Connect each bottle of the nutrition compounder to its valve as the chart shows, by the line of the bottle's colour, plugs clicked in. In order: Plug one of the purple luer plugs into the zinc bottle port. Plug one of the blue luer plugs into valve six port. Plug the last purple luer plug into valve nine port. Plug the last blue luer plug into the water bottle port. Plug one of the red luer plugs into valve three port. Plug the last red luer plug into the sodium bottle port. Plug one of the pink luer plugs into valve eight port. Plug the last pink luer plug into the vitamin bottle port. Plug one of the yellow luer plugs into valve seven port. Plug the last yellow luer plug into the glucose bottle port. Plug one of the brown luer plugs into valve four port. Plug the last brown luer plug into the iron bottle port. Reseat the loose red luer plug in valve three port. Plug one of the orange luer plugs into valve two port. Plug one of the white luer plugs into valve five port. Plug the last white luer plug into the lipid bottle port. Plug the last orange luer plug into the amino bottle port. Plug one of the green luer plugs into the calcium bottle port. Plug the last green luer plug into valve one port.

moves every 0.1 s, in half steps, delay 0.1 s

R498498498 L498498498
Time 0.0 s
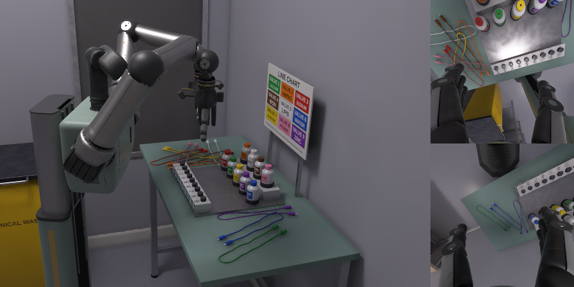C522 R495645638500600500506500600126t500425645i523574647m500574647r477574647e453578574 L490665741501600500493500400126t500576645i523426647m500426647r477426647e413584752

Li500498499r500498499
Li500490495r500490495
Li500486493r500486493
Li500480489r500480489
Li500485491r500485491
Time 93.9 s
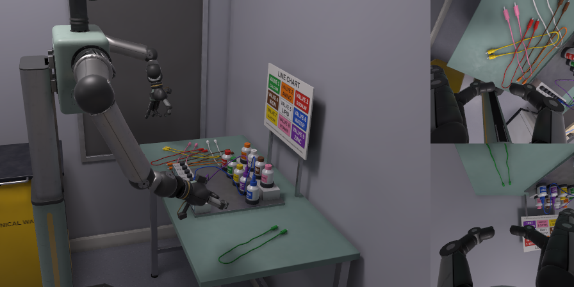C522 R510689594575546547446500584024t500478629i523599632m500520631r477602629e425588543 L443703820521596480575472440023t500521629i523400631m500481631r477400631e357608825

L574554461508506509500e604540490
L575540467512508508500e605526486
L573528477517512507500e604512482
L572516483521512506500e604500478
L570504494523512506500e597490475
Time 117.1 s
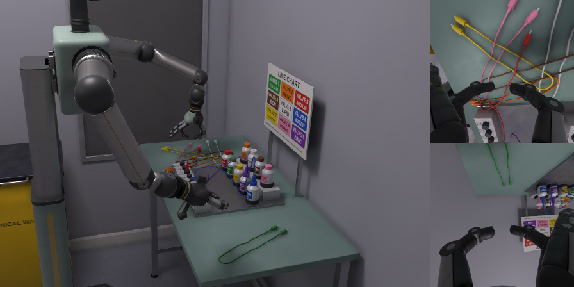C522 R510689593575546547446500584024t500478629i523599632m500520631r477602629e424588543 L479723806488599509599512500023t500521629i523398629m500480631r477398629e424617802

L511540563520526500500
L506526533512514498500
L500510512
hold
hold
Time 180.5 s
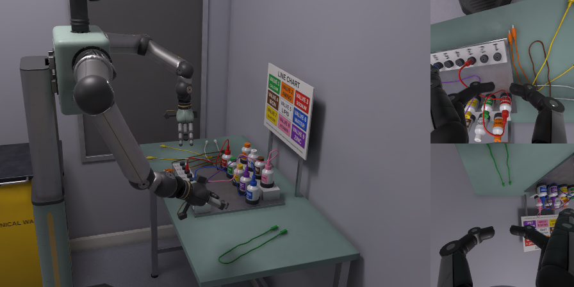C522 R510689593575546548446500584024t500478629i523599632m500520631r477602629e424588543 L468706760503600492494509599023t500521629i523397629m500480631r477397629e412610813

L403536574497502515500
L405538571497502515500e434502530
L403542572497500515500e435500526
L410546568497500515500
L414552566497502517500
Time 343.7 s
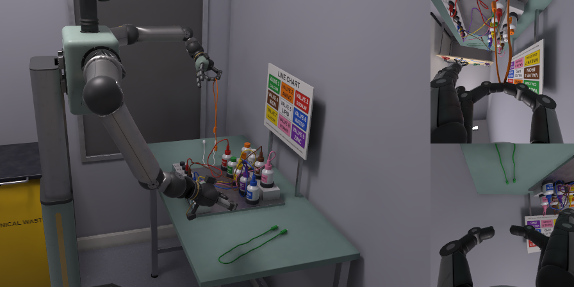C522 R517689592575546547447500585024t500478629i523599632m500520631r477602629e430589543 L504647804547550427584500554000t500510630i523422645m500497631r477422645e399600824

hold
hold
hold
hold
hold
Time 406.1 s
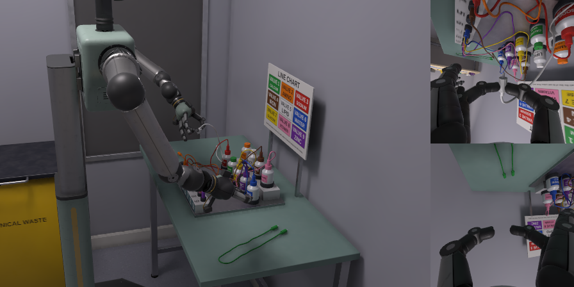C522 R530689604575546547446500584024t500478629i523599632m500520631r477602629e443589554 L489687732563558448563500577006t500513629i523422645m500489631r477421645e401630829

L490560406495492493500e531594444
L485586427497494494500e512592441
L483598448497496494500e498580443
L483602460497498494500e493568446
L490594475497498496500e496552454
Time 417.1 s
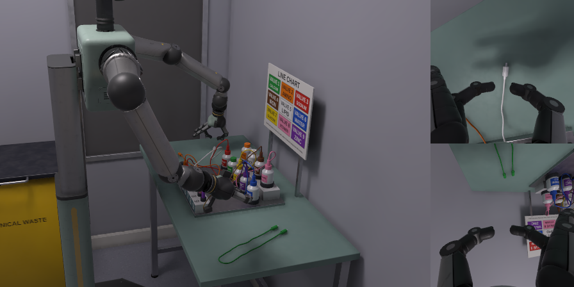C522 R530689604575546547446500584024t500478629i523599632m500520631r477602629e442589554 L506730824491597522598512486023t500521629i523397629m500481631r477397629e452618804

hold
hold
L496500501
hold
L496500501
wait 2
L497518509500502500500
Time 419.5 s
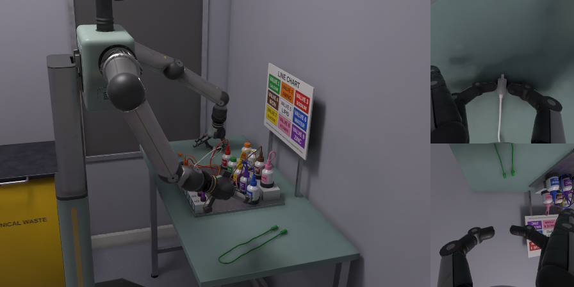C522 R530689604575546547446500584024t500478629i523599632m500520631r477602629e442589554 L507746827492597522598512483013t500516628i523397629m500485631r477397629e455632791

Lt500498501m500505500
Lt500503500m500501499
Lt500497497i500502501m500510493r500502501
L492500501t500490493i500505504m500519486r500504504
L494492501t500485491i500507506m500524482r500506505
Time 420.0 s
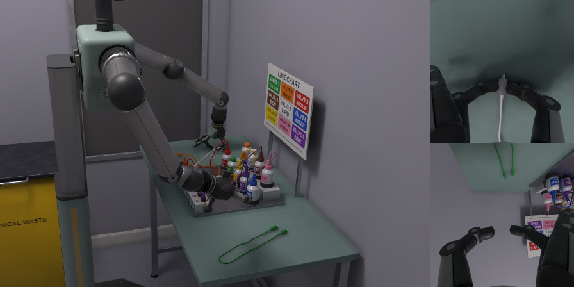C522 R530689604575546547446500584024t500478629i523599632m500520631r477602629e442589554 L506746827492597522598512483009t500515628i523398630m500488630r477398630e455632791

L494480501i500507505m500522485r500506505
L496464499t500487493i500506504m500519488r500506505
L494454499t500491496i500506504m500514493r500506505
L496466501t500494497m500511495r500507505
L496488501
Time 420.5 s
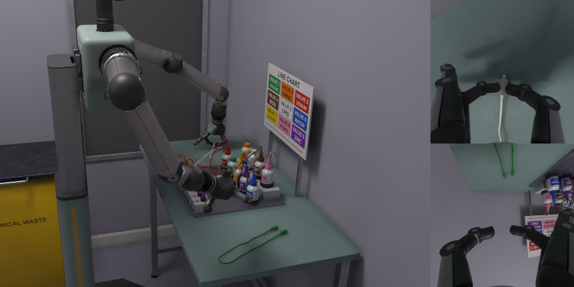C522 R530689604575546547446500584024t500478629i523599632m500520631r477602629e442589554 L506738827492597523598512483006t500514628i523414642m500490630r477407637e453624800

Lm500511494
Lr500503502
L496492499498498498500
L494464487487492498500
L491432473475484496500
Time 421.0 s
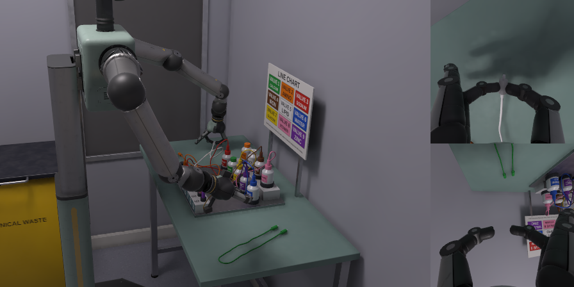C522 R530689604575546547446500584024t500478629i523599632m500520631r477602629e442589554 L506737826492597521598512484007t500514628i523415643m500490630r477413641e452622803

L490408463466478494500t500493496i500496497m500512493e463436565
L488396457464476490500t500491495m500515491
L490394453462474490500t500489493m500517489
L494396452462474492500t500488492m500519487
L499400449462474492500t500486491m500522485
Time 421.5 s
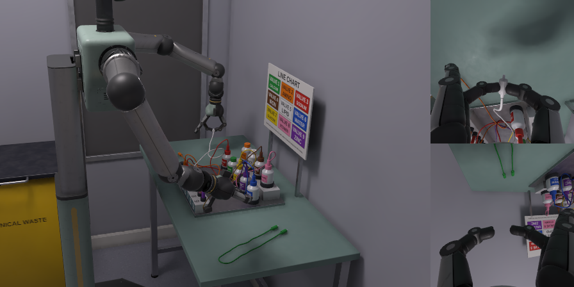C522 R529689604575546547446500584024t500478629i523599632m500520631r477602629e442589554 L504711814499599489600502503006t500514628i523416643m500490630r477413641e437607821

L503398445462472492500t500485490m500524483
L503402445464474494500
L504400444464474494500t500483489m500525482
L504402442464474492500
L506404440466474490500
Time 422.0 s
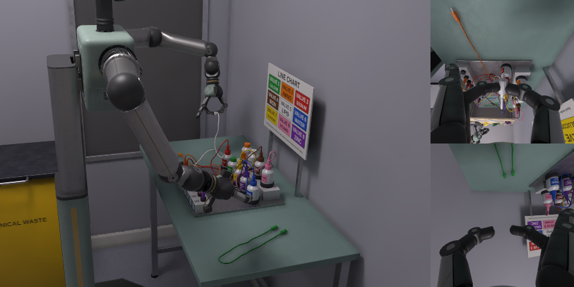C522 R530689604575546547446500584024t500478629i523599632m500520631r477602629e442589554 L506687800511592461597499525006t500514628i523416643m500490630r477413641e426603828

L507406438467472487500
L509410434469472487500
L511420425471472487500e452504515
L516430416475470486500
L521436409479468485500
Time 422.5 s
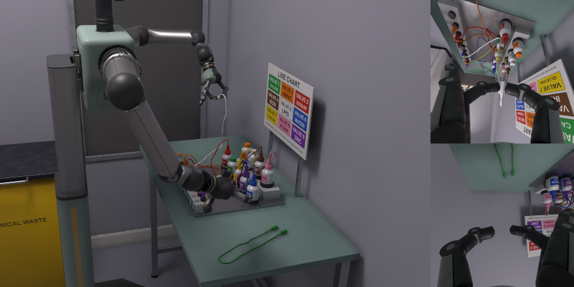C522 R529689604575546547446500584024t500478629i523599632m500520631r477602629e442589554 L510662781533575443587500550006t500513628i523416643m500490631r477413641e411603834

L524444404481470485500
L526448404481470485500
L525450400483468485500
L527456400485468484500
L533464397487468486500
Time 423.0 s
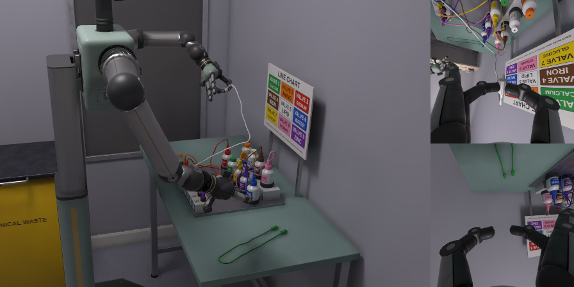C522 R530689604575546547446500584024t500478629i523599632m500520631r477602629e442589554 L518646755559559446568500574006t500513628i523416643m500490631r477413641e410608834

L543480399492470487500e588522460
L552500402494474491500
L556518405497476492500
L559532410499476494500
L563546428499478496500
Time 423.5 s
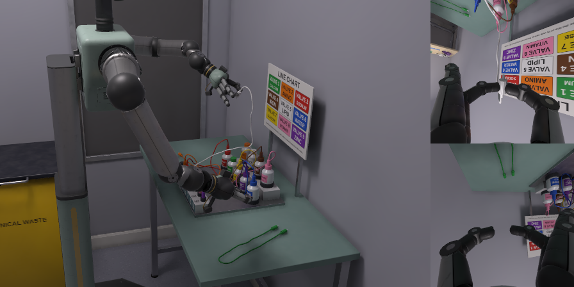C522 R530689604575546547446500584024t500478629i523599632m500520631r477602629e442589554 L531643728578549460546500589006t500513628i523416643m500490631r477413641e434615821

L562562451500482498500e557540433
L559582488500486498500e529538454
L551592524502492498500e502536479
L545598547502494498500e490534492
L538596556
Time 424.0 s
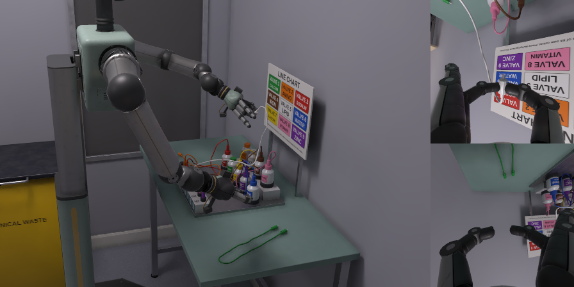C522 R530689604575546547446500584024t500478629i523599632m500520631r477602629e442589554 L548661719584547472531500595006t500513628i523416643m500490631r477413641e446626807

L529594562
L518594566499500496500
L498588569
L480582571499500496500
L483572552499500494500t500485490i500495497m500524484e478524504
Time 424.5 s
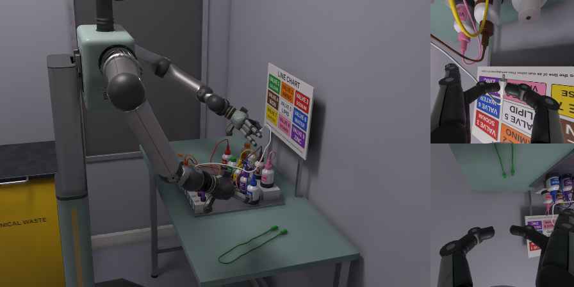C522 R530689604575546547446500584024t500478629i523599632m500520631r477602629e442589554 L555687735585546473530500595006t500513628i523416643m500490631r477413641e440635808

L490562526t500488492i500496498m500519488r500501501
L497536509t500491496i500497498m500516491r500502501
Lt500490494i500498499m500518489r500501500
Lt500488493m500521487r500499499
Lt500486491m500523484r500495497
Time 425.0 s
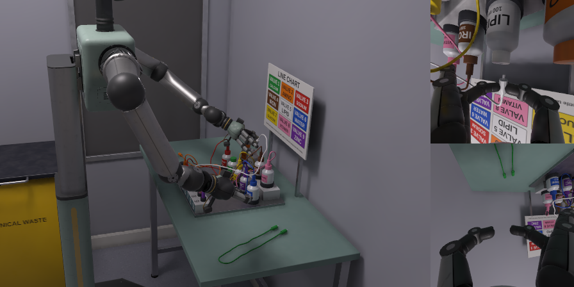C522 R530689604575546547446500584024t500478629i523599632m500520631r477602629e442589554 L553700742586544473530500595006t500514629i523414642m500490631r477417643e436639808

Lt500484490i500499499m500525482
Lt500483488i500499499m500527479
L496498503
L496498503i500502501
Li500503502
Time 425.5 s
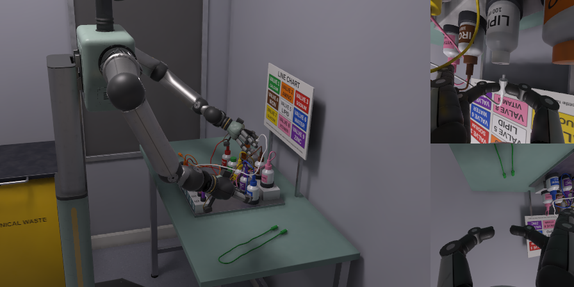C522 R530689604575546547446500584024t500478629i523599632m500520631r477602629e442589554 L553700742586544473530500595006t500514629i523413641m500490631r477412641e436639808

hold
hold
hold
L493504497498500490500
L490510492495500483500i500499499
L491516493496500487500
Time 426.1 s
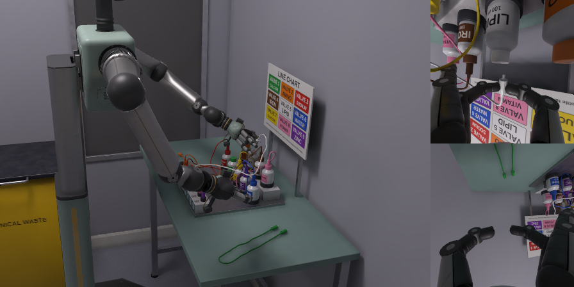C522 R530689604575546547446500584024t500478629i523599632m500520631r477602629e442589554 L553701742588540473530500595006t500514629i523416643m500490631r477412641e435642807

L493514497498500490500
L496512499i500502501
L496512501
L494504503
L492502503t500486491i500503501m500523484
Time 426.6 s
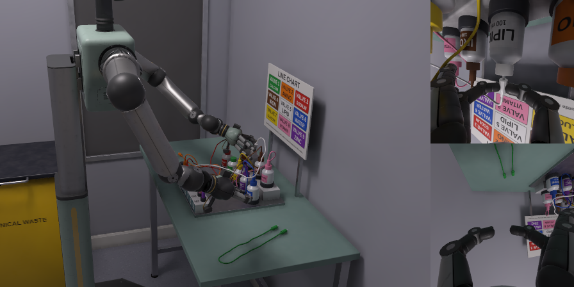C522 R530689604575546547446500584024t500478629i523599632m500520631r477602629e442589554 L552704741590534472530499595006t500514629i523416643m500490631r477412641e434645805

L490502504t500489493i500503501m500518488r500501500
L489502504501500504500t500487492m500521486
L489502504503500508500t500485491i500503501m500523484r500500499
L489502504504500510500t500484489i500503501m500525481
L489502504504500511500t500482487m500527478
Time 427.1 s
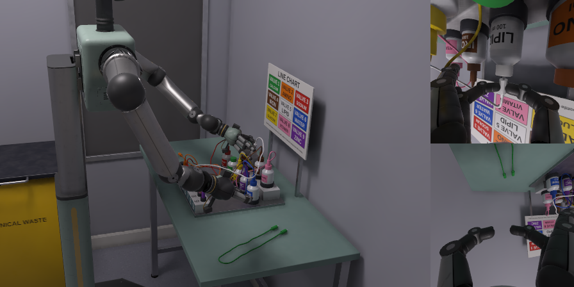C522 R530689604575546547446500584024t500478629i523599632m500520631r477602629e442589554 L551705741589536472530499595006t500514629i523421644m500490632r477416643e434645806

L489502504504500513500m500528478
hold
hold
hold
L485504507
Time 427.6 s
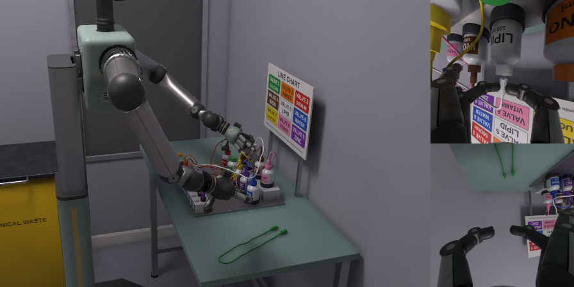C522 R530689604575546547446500584024t500478629i523599632m500520631r477602629e442589554 L551705741586543473530499595006t500514630i523423645m500490632r477417644e435642807

L483504507
L485506507
L487510506
L487512504
L487516504
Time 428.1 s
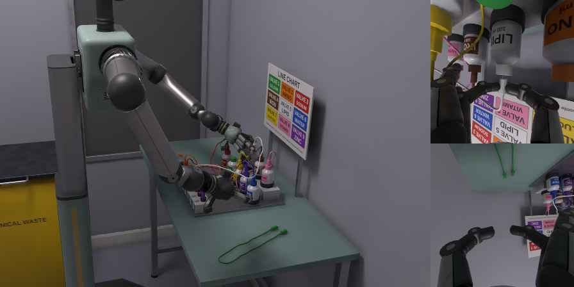C522 R530689604575546547446500584024t500478629i523599632m500520631r477602629e442589554 L550705741587542473530499595006t500514630i523423645m500490632r477417644e434642807

L489516504
L489516504
L489518504
L489520506
L487522506
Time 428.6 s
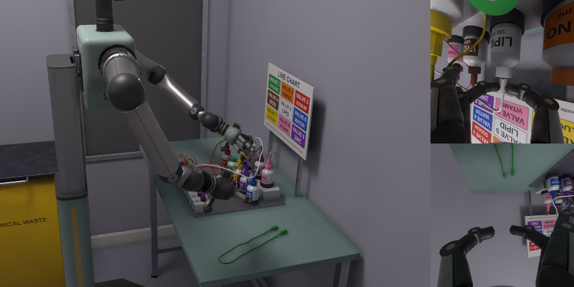C522 R530689604575546547446500584024t500478629i523599632m500520631r477602629e442589554 L550706741587542473530499596006t500514630i523423645m500490633r477417644e434643806

hold
L489510504
L490504504
L490502504
hold
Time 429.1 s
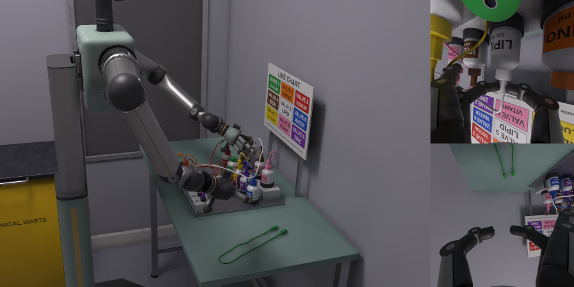C522 R530689604575546547446500584024t500478629i523599632m500520631r477602629e442589554 L550706741586543473530499595006t500514630i523423645m500490633r477417644e434643806

hold
L496498501500500500500
hold
hold
hold
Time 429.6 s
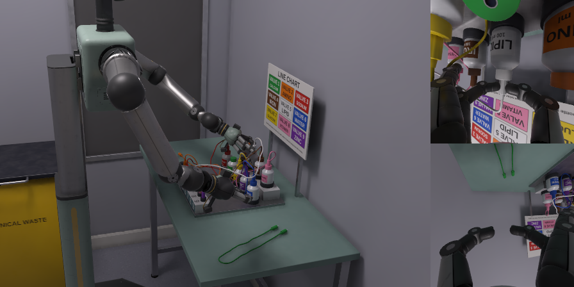C522 R530689604575546547446500584024t500478629i523599632m500520631r477602629e442589554 L550706741586543473530500596006t500514630i523423645m500490633r477417644e434643806

L498498500500500500500
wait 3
Lt500481487m500529477r500495497
Lt500483489i500496498m500526480
Lt500492494i500488494m500513489r500491494
Lt500502498i500481489m500498496r500487491
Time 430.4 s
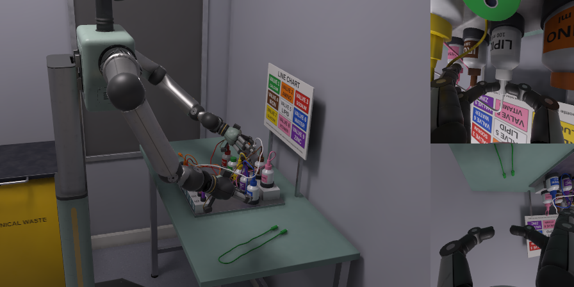C522 R530689604575546547446500584024t500478629i523599632m500520631r477602629e442589554 L550706741586543473530500596006t500514630i523419644m500490633r477414642e434643806

Lt500505499i500482489m500493498
L496498501t500505500i500484488m500492499
Lt500505500i500485487
Lt500502500i500487488m500498500r500496497
Li500490490r500496497
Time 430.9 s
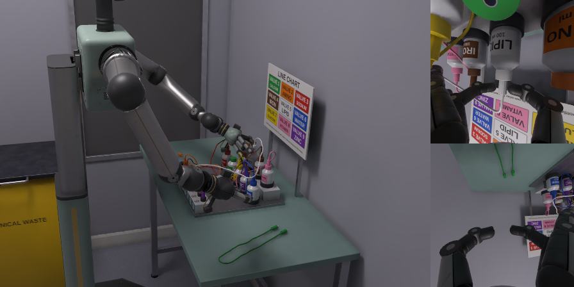C522 R530689604575546547446500584024t500478629i523599632m500520631r477602629e442589554 L550707741587543474529499596019t500519629i523399630m500482630r477403634e434643806

Li500493493m500501500r500496496
Lr500496496
Li500497497
Li500499499r500498498
L492488501500502502500i500501500
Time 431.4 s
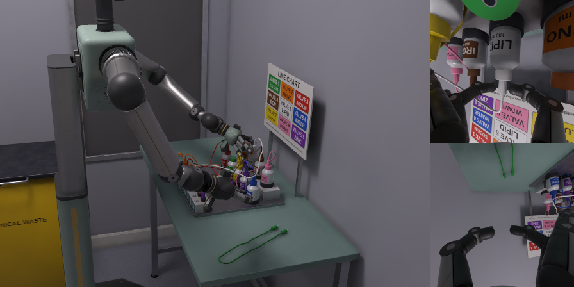C522 R530689604575546547446500584024t500478629i523599632m500520631r477602629e442589554 L550707741587543474529499596019t500519629i523393625m500483630r477402633e434643806

L487474504i500501501
L485456507r500495495
L487444506i500499500
L489436504
L489434506i500501501
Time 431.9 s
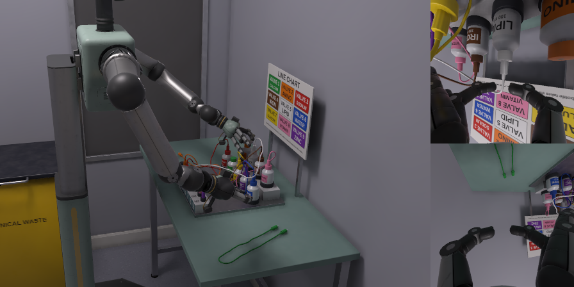C522 R530689604575546547446500584024t500478629i523599632m500520631r477602629e442589554 L548697742586543473530499595019t500519629i523394626m500483630r477403634e433640810

L487438506500502500500i500502502
L485446505
L487460506e497476517
Li500501500
L498496500498500500500
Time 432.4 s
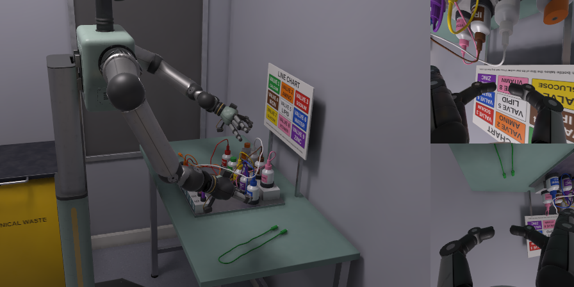C522 R530689604575546547446500584024t500478629i523599632m500520631r477602629e442589554 L545683743586543473531499595019t500519629i523397629m500483630r477402633e430633817

hold
L496498501i500496497m500499500
L481490509504508510500t500502500i500496496m500497500
L457480524508516523500
L433486544512524534500i500499499m500498500
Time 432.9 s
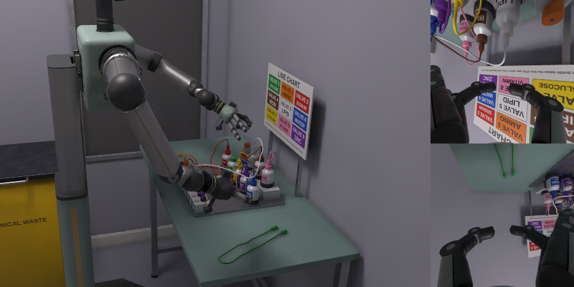C522 R530689604575546547446500584024t500478629i523599632m500520631r477602629e442589554 L541681745580551469536500593021t500520629i523398629m500481630r477402633e429627820

L413512560518532544500
L405532569520534547500
L405542571520532547500
L407548573522530545500e502456510
L409550571523528541500e511464502
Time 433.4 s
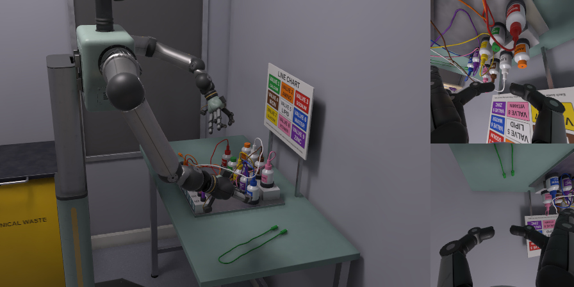C522 R529689604575546547446500584024t500478629i523599632m500520631r477602629e442589554 L519689760547580462559503581023t500521629i523397629m500480630r477402633e424615827

L407554571525528538500
L407556571527528536500
L407556571529526536500
L410556568528526534500
L411560570530526531500
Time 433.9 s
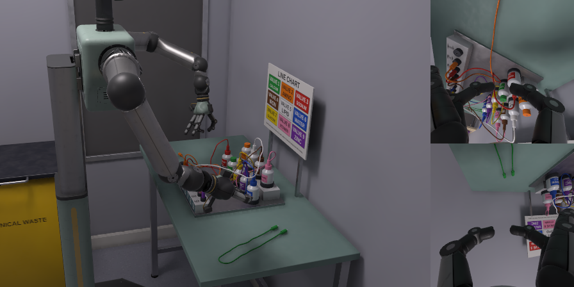C522 R530689604575546547446500584024t500478629i523599632m500520631r477602629e443589554 L493705779508597477575509565023t500521629i523397629m500480630r477402633e425609828

L412560568532526531500
L412564566536526530500e539508477
L418564563537526528500e553502468
L434562552534522522500e549510467
L452560539527516516500e541528466
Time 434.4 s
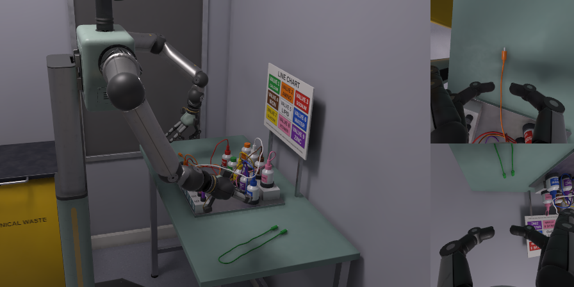C522 R530689604575546547446500584024t500478629i523599632m500520631r477602629e442589554 L469724798478597512587514548023t500521629i523397629m500480630r477402633e435611822

L471542521516510509500e528522475
L487518508e514510487
Le502504498
hold
L498498500
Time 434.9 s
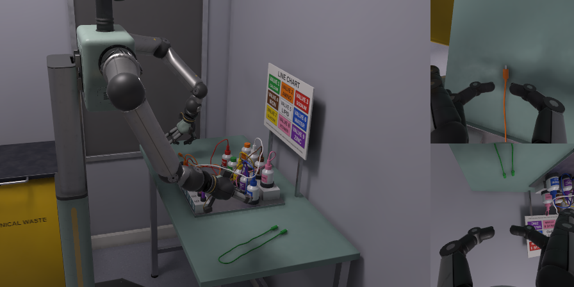C522 R530689604575546547446500584024t500478629i523599632m500520631r477602629e442589554 L465729801475595520588514545023t500521629i523397629m500480630r477402633e438614819

L497512505500496500500
L492532512500492500500
L488548514500488500500
L492554512500488500500
L495548507500492498500
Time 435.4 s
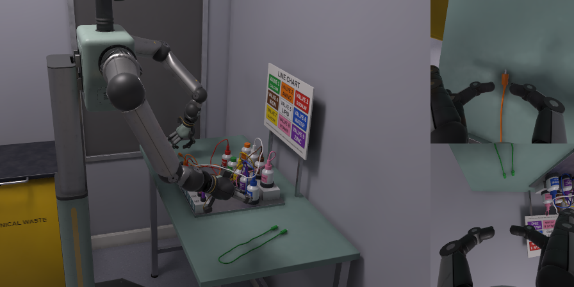C522 R530689604575546547446500584024t500478629i523599632m500520631r477602629e442589554 L464737803473594518585514551023t500521629i523397629m500480630r477402633e438618818

L496536503500496498500
L496524501
L498516498
hold
hold
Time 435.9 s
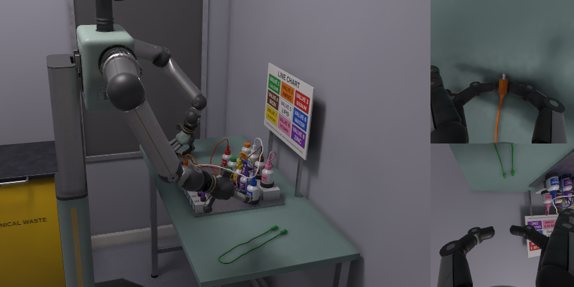C522 R530689604575546547446500584024t500478629i523599632m500520631r477602629e442589554 L464745804473595518583514553023t500521629i523397629m500480630r477402633e439624815

L496500503
hold
hold
L498500500
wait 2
L498504500t500498500m500502500
L498506498t500495500m500505500
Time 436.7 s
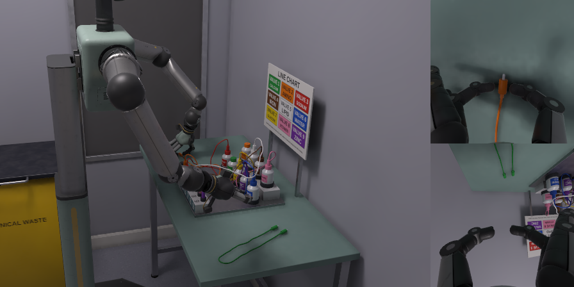C522 R530689604575546547446500584024t500478629i523599632m500520631r477602629e442589554 L464745804473595518584514553023t500521628i523397629m500480630r477402633e439624815

hold
Lm500505500
Lt500498501m500505500
Lm500505500
Lt500498501m500505500
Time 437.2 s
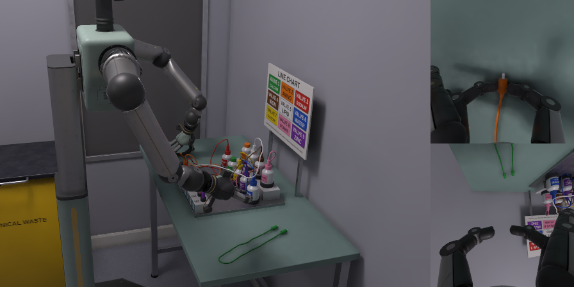C522 R530689604575546547446500584024t500478629i523599632m500520631r477602629e442589554 L464746804473595518584514553011t500516628i523397629m500487631r477402633e439624815

L494500501t500502501m500501499
L494494501t500496498i500503503m500510494r500497497
L496484503t500490494i500506505m500519487r500499500
L498466502t500487492i500506505m500520486r500503502
L498456502t500490494i500506505m500514491r500506504
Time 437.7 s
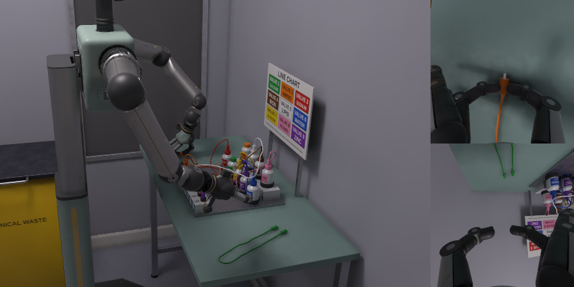C522 R530689604575546547446500584024t500478629i523599632m500520631r477602629e442589554 L464742804473595518584514553007t500515628i523402633m500491629r477403634e438622816

L498470500t500492496i500506505m500510495r500506505
Li500506505r500507504
L498498500i500507505r500507504
Lm500511494r500507504
Lr500507504
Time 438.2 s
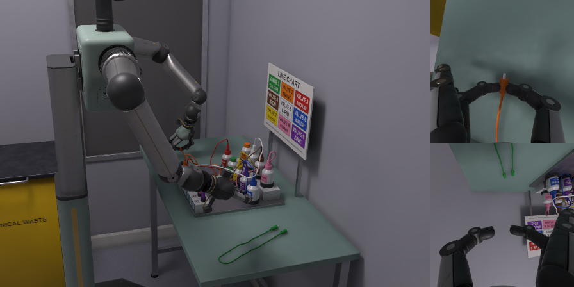C522 R530689604575546547446500584024t500478629i523599632m500520631r477602629e442589554 L464738804473595518584514553007t500515628i523410639m500490630r477413641e437619818

Li500502501r500507504
L498498500
Li500502501r500504502
Li500504502
hold
Li500504502r500502500
L498500500i500504502m500511495
